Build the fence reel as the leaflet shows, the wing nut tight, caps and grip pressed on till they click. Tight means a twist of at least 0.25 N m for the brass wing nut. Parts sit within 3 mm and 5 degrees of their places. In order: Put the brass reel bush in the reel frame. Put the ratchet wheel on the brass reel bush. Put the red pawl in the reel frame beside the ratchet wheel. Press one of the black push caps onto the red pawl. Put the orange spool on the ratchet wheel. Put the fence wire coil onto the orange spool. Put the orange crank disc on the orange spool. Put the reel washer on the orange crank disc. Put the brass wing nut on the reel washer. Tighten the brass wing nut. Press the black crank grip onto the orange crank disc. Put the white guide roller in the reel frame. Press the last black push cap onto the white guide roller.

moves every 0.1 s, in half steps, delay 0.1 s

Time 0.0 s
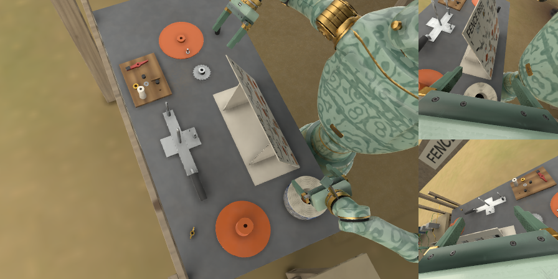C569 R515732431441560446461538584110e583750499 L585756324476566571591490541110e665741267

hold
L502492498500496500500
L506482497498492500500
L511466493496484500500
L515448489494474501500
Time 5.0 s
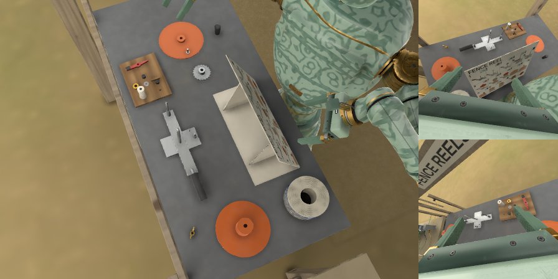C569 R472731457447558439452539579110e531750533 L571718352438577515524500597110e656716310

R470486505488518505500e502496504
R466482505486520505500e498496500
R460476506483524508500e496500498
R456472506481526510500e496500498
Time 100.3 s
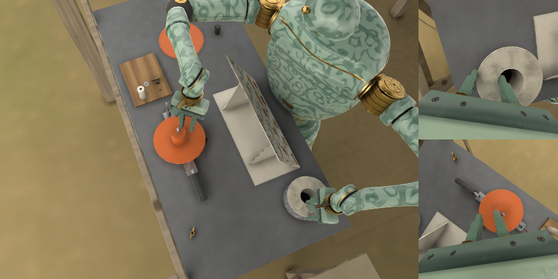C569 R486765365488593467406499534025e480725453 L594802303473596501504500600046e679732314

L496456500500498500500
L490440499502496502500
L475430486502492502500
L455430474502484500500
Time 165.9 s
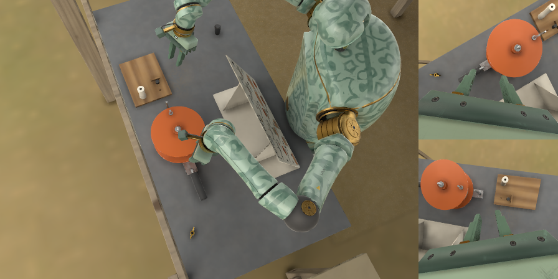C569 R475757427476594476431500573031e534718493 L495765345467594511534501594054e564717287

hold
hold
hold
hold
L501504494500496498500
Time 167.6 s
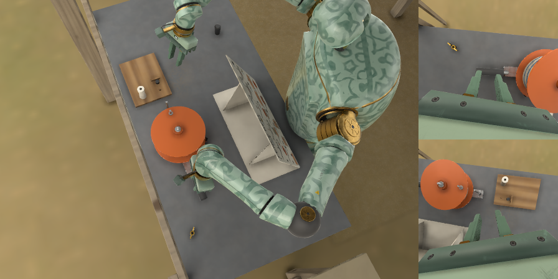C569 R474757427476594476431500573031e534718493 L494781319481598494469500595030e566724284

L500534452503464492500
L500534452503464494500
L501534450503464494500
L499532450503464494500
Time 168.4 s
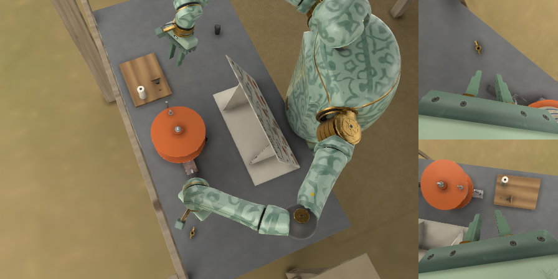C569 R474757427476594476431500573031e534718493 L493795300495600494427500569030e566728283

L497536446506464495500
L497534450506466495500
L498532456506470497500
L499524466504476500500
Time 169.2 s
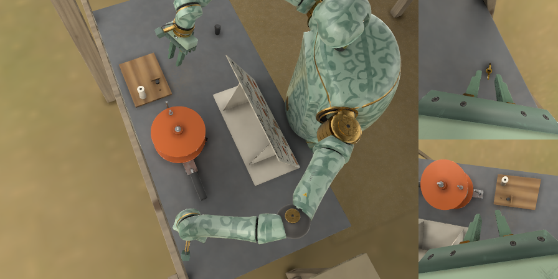C569 R474757427476594476431500573031e534718493 L492806285500600500408500539030e563734285

hold
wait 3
L502502502500498500500
L500506502500492500500
L500508500500490500500
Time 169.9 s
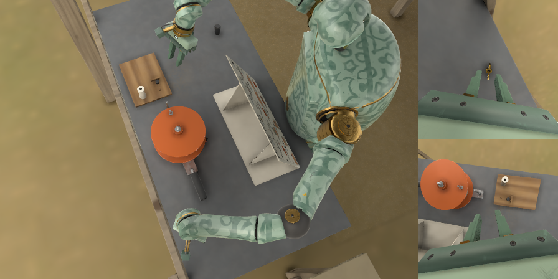C569 R474757427476594476431500573031e534718493 L492807285500600500407500537030e563735285

L498508500500490500500
L500508500500490500500
L500508502500490500500
L500510502500492500500
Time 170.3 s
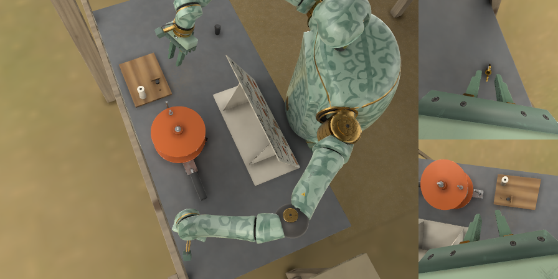C569 R474757427476594476431500573031e534718493 L492809285500600500405500530030e562735285

L500510500
L502508500500498502500
L502508500
L502508500
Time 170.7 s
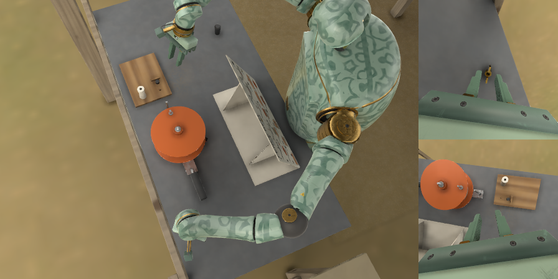C569 R474757427476594476431500573031e534718493 L492811285500600500404500528030e562736285

L500510500
L500510500
L500508500
L502508502
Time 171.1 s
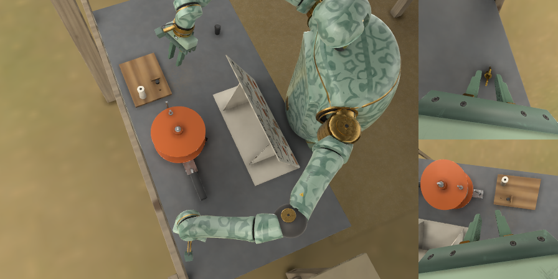C569 R474757427476594476431500573031e534718493 L492813285500600500404500528030e561737285

L502510502
L502510500
L500508500
L500508500
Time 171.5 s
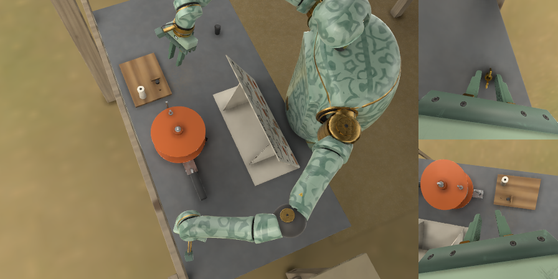C569 R474757427476594476431500573031e534718493 L492816285500600500404500528030e561738286

L500508500
L502510500
L502510500
L502498500
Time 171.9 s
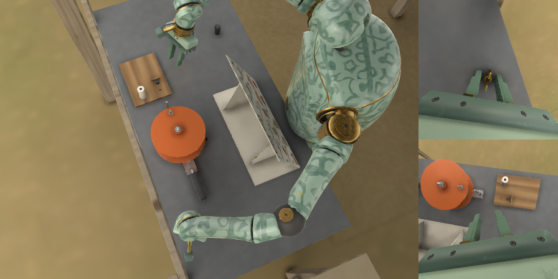C569 R475757427476594476431500573031e534718493 L492817285499600500404499528030e561739286

hold
hold
hold
hold
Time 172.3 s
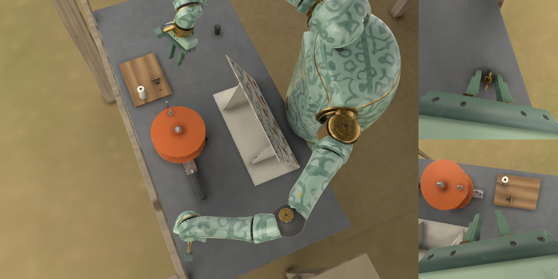C569 R474757427476594476431500573031e534718493 L492817285500600500404500528030e561739286

hold
L500500500500500500470
hold
hold
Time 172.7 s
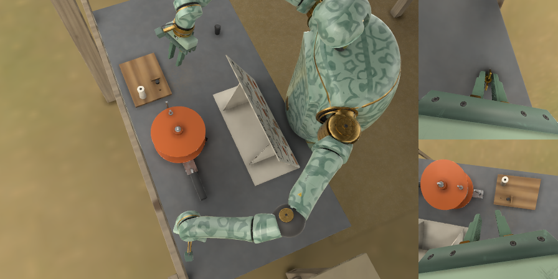C569 R474757427476594476431500573031e534718493 L492817285500600500404500528015e561739286

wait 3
L502490500
L502478500
L502460502
L501448506
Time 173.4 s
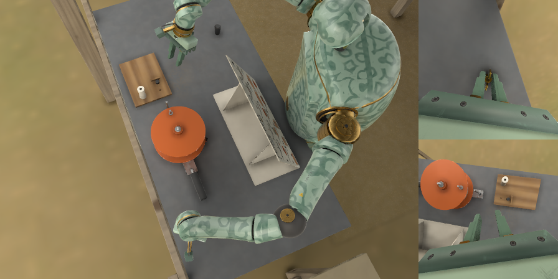C569 R474757427476594476431500573031e534718493 L492814285500600500404500528015e561738285

L501444516500506498500
L501444534500512498500
L501450560500520500500
L503454580500528500500
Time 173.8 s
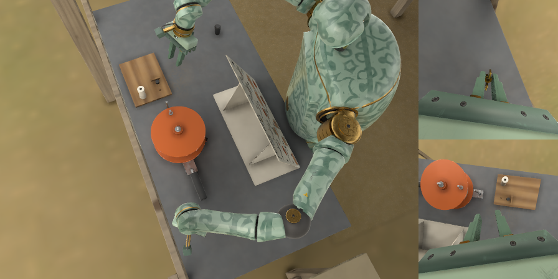C569 R474757427476594476431500573031e534718493 L492803290500600500406500534015e563734285

L504458594500534500500
L505458600502536500500
L505458600502536498500
L503458600502536498500
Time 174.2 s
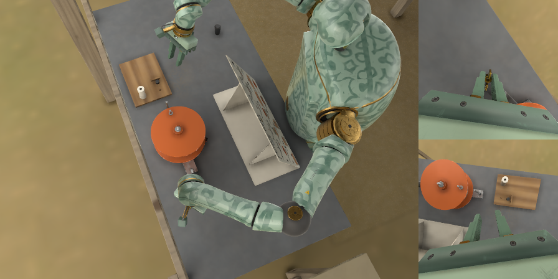C569 R474757427476594476431500573031e534718493 L493794309499600499417500556015e562730286

L501458600500536500500e468470527
L501460602500534500500e467470531
L497460601502536500500e461470538
L495464601502536500500
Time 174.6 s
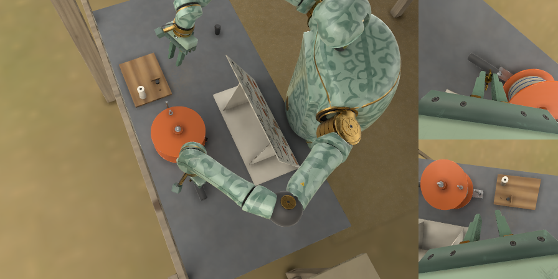C569 R474757427476594476431500573031e534718493 L493785331500600499434501575015e555724291

L489466601500534500500
L485470604500534500500
L479474602500536500500
L473482601502536500500
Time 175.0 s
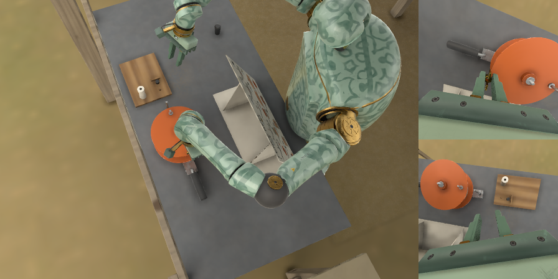C569 R474757427476594476431500573031e534718493 L491779352500600499456501590015e546719302

L466490593502534500500
L461496582500530502500
L467500559500522502500
L477502538500514502500
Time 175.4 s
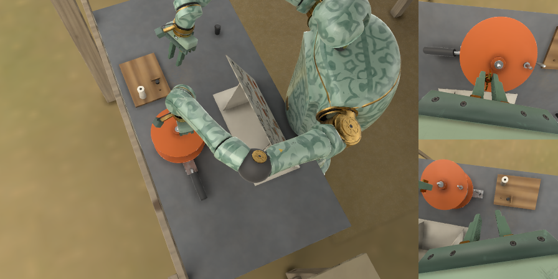C569 R474757427476594476431500573031e534718493 L484777371500600499478501598015e536717318

L489502517
L496500504
hold
L500498498500502500500
hold
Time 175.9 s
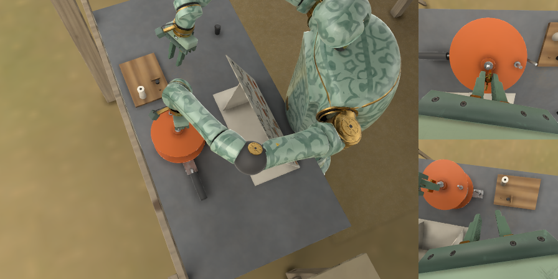C569 R474757427476594476431500573031e534718493 L482777375500600499482501598015e533717324

L502498500500500500500
hold
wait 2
L500500498
L498502498
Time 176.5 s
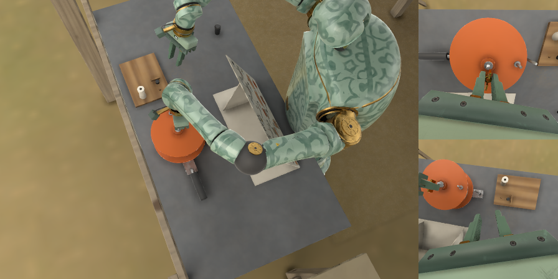C569 R474757427476594476431500573031e534718493 L482777375500600499483501598015e533717324

L496502498
L494502497
L492502497
L492504497
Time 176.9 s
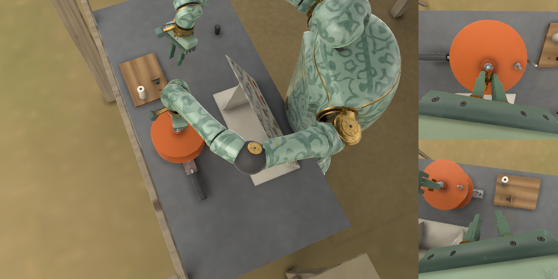C569 R474757427476594476431500573031e534718493 L481778374500600499483501598015e533718324

L492504497
L494502497
L496504496
L498506498
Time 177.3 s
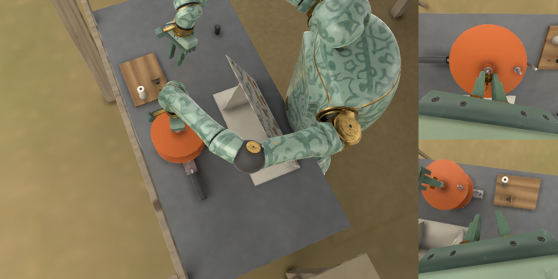C569 R474757427476594476431500573031e534718493 L479779373500600499483501598015e532718325

L498508500
L500508500
L502508500
L502508500
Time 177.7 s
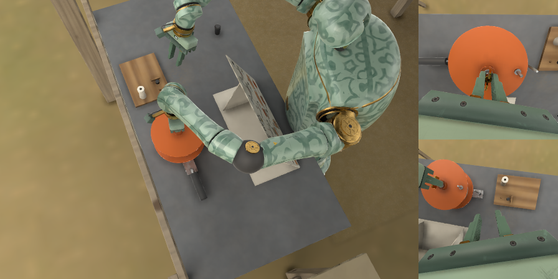C569 R474757427476594476431500573031e534718493 L478781373500600499483501598015e532720325

L502508500
L502506500
L502504500
hold
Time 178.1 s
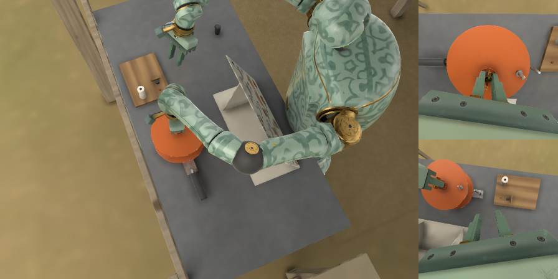C569 R474757427476594476431500573031e534718493 L478782373500600499483501598015e532720325

hold
hold
L502502500500544500500
L502502500500588498500
L502502500500608498500
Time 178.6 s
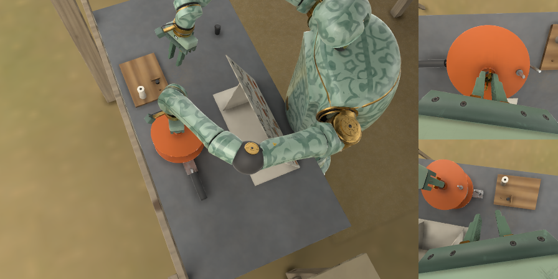C569 R474757427476594476431500573031e534718493 L478782373499600499503501600015e532720325

L502502500500610500500
L502502500500612500500
L500502498500612498500
L500502498500612498500
